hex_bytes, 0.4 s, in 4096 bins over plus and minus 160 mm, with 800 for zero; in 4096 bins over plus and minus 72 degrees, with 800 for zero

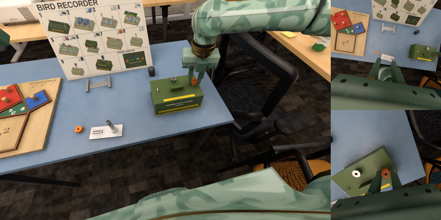R 112 367 372, 0 100 0, 100 0 -4, 24. L -269 106 197, -6 94 33, 98 0 17, 29. Base. Camera 469, 0 84 54, 100 0 0

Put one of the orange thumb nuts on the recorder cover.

80A806848800800800E21800800800800800800BD9800800800
